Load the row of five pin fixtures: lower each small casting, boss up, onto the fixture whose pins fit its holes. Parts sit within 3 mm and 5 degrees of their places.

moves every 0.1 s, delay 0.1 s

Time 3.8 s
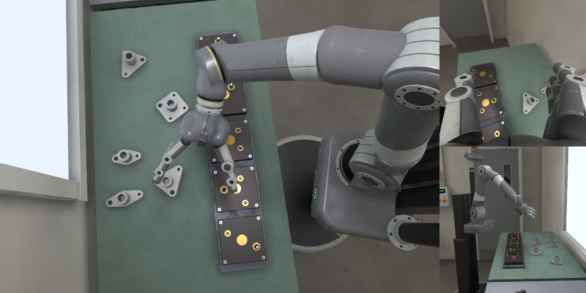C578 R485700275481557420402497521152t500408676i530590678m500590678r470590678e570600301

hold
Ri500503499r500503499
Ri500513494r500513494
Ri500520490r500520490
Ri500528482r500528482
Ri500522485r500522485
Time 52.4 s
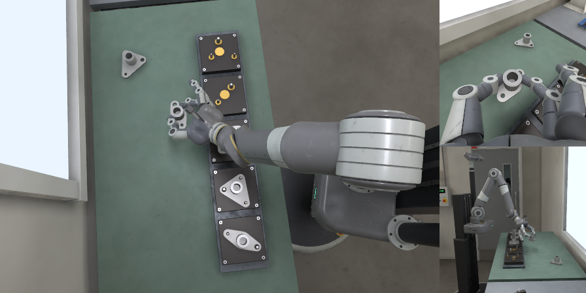C578 R471735329437558552564500577031t500471675i530594676m500525678r470597676e553606272

R519500512501519500500
R518500512501519500500
R518499513501519500500
R519499513501519500500
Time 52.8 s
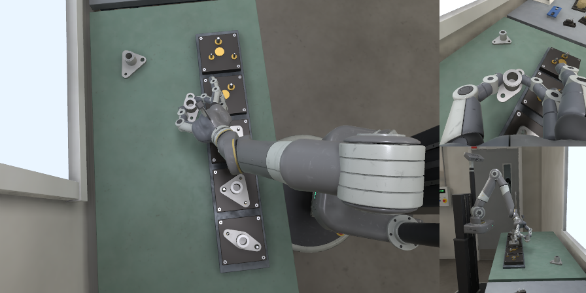C578 R480735334454558567582500557031t500471675i530594676m500525678r470597676e553607265

R518500513501518500500
R518500513501518499500
R518500514500519499500
R519501514500519500500
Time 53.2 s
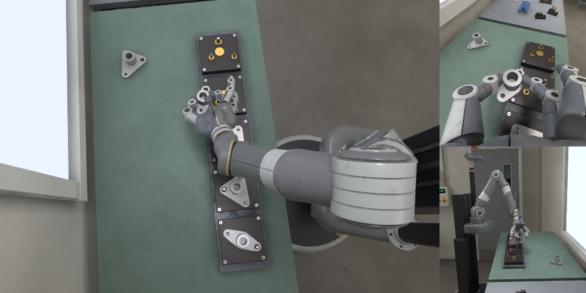C578 R490735340474558578595500532031t500471675i530594676m500525678r470597676e550610261

R519502514501519500500
R518502513501518500500
R516503511500516500500
R514504510500514499500
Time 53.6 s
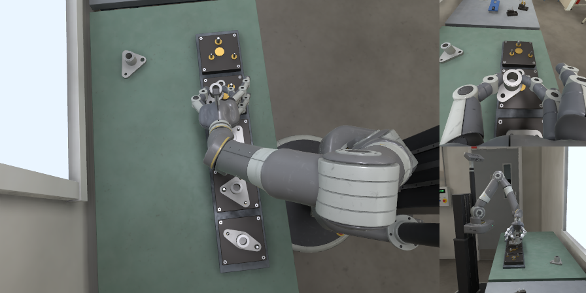C578 R499736346497558582600500504031t500471675i530594676m500525678r470597676e546612261

R511505508501510499500
R507506506500507500500
R504506504500504500500
R502506502500502500500
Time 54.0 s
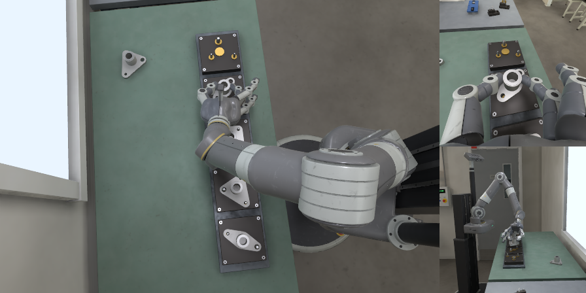C578 R504738349510558581599499488031t500471675i530594676m500525678r470597676e541615262

hold
R500501499
hold
hold
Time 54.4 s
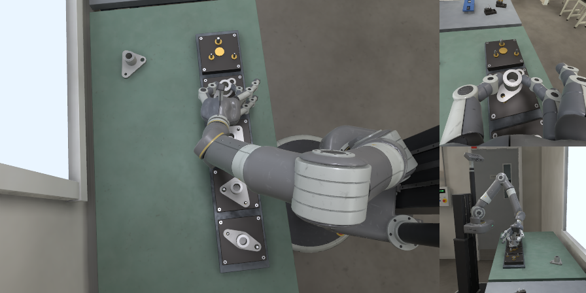C578 R505740350512558581599500486031t500471675i530594676m500525678r470597676e539617262

hold
R500501500
R501503500500498500500
R501505500
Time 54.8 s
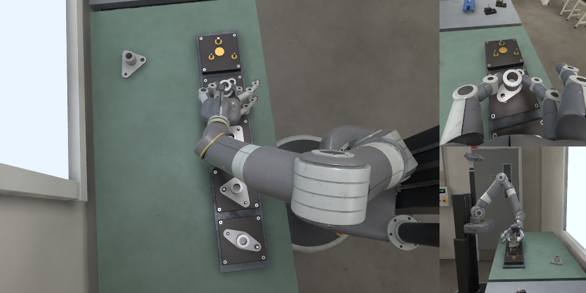C578 R505741350511558581599500486031t500471675i530594676m500525678r470597676e539617262

R501505500500498500500
R500505500
R500505500
R500506500
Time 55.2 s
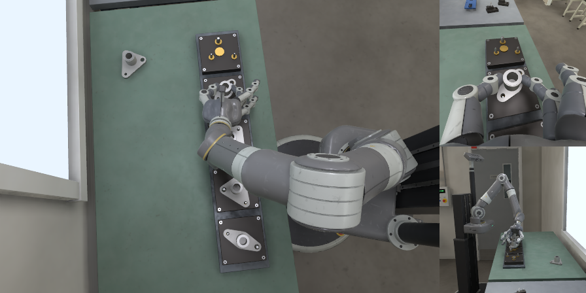C578 R505743350510557581599499489031t500471675i530594676m500525678r470597676e538618261

R500506500
R500505500
R500505500
R500505500m500470488r500499500
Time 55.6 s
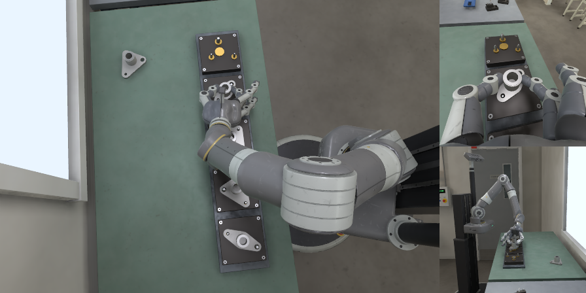C578 R505746350510558581599499489031t500471675i530594676m500525678r470597676e536621260

R500505499
R500505499
R500506500r500499500
hold
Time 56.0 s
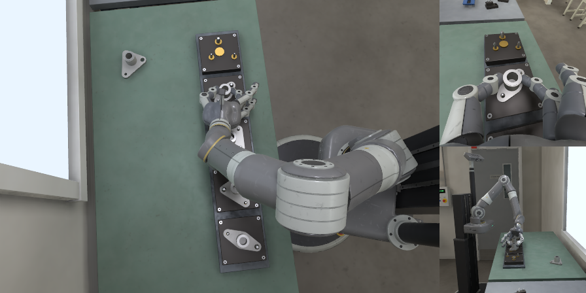C578 R505748350510558581599499489031t500471675i530594676m500525678r470596676e534622259

R500501500
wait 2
Rt500511497m500484495
Rt500499500m500499500
R501500500t500498500m500501500
Rt500497500m500502500
Rt500497500m500503500
R500500501t500492500i500509496m500510500r500509496
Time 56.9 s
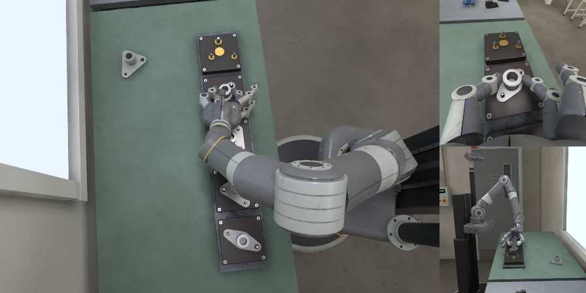C578 R505749350509558581599500489036t500468676i530594676m500527678r470595676e533623259

Rt500483500i500519490m500517500r500517491
Rt500479500i500518490m500522500r500517491
Rt500484500i500516490m500517500r500516489
Ri500513491r500514489
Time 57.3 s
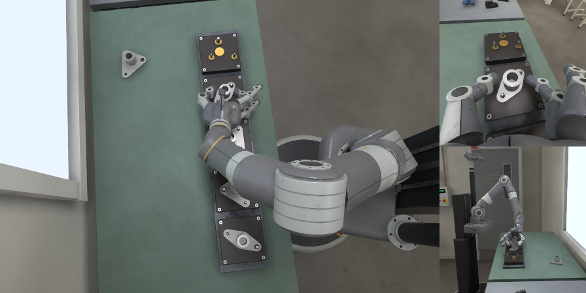C578 R505749350510558581599499489063t500455676i530609668m500542678r470609669e533623259

Ri500511492r500511491
R500498500i500507494r500508494
R500494500r500504497
R499487501500499500500
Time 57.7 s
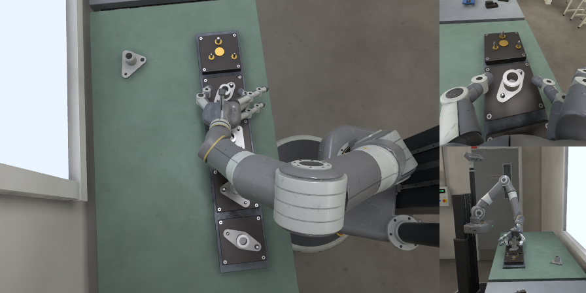C578 R505748350510558581599499489082t500446676i530623658m500552678r470623658e533623259

R496479502i500504496
R487476505500497500500
R474478511500494500500i500505496
R463483517501492500500i500505496
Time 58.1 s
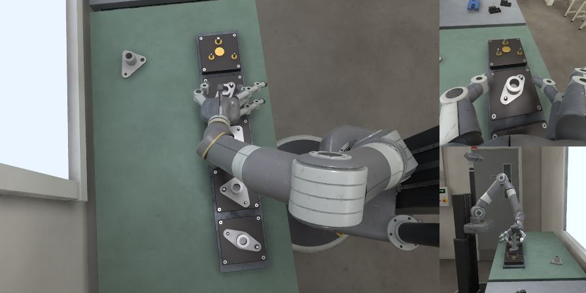C578 R502740351507558581600499491082t500446676i530621660m500552678r470624657e539617262

R455488520501490500500
R451492521501489500500i500501499
R450495522501489501500
R450498522501488501500
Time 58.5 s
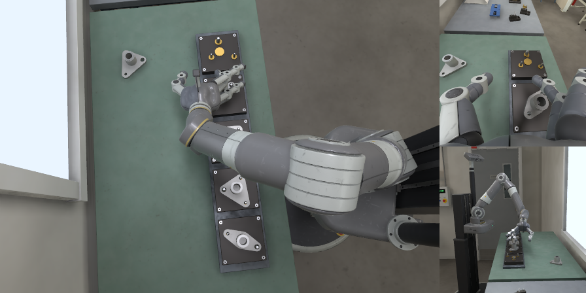C578 R483735359497557582600499505082t500446676i530624658m500552678r470624657e536618267

R450499521501488501500
R450500521501488501500
R450501522500487501500
R450502522500487501500
